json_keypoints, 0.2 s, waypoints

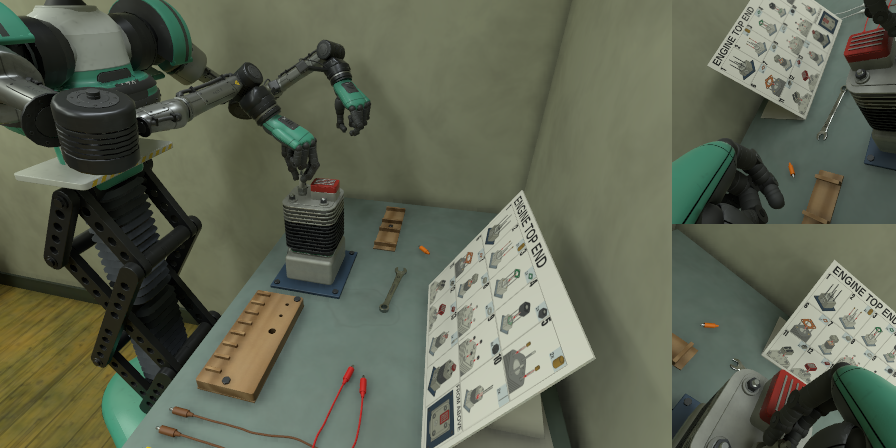R 444 68 255, 1 0 -100, 100 -1 1, 3, tips 14 37 124, 24 54 125, 6 56 125, -10 43 56, -22 42 51. L 491 311 278, -1 2 -100, -77 64 2, 10, tips 18 -29 106, 18 -64 108, 7 -44 74, -10 -40 66, -21 -39 59. Base. Camera 747 -676 582, -25 83 -49, 96 28 -1
{"right": {"points": [443.5, 67.9, 374.6, 432.7, 68.2, 254.5, 455.6, 67.9, 254.7], "thumb": [13.8, 37.0, 123.9], "index": [23.8, 53.6, 125.1], "middle": [6.0, 56.2, 124.9], "ring": [-10.4, 43.1, 55.7], "little": [-22.0, 41.7, 51.0]}, "left": {"points": [491.9, 308.3, 397.8, 479.4, 320.1, 278.1, 502.2, 301.1, 277.5], "thumb": [17.6, -29.2, 106.4], "index": [17.5, -64.4, 108.0], "middle": [6.5, -43.5, 73.8], "ring": [-10.0, -40.0, 65.8], "little": [-21.4, -38.9, 59.3]}, "base": [0.0, 0.0, 0.000]}

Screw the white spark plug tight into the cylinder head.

{"right": {"points": [443.7, 67.8, 375.2, 431.1, 68.1, 255.1, 457.2, 67.7, 255.2], "thumb": [13.7, 34.7, 124.0], "index": [23.9, 55.8, 125.1], "middle": [7.0, 58.6, 125.0], "ring": [-10.2, 42.6, 55.8], "little": [-21.3, 40.9, 51.6]}, "left": {"points": [491.7, 308.3, 397.8, 479.1, 320.1, 278.1, 502.2, 301.0, 277.6], "thumb": [17.6, -28.6, 106.4], "index": [17.3, -64.2, 107.9], "middle": [6.5, -43.6, 74.0], "ring": [-10.0, -40.1, 65.8], "little": [-21.3, -38.9, 59.3]}, "base": [-0.1, -0.1, 0.000]}
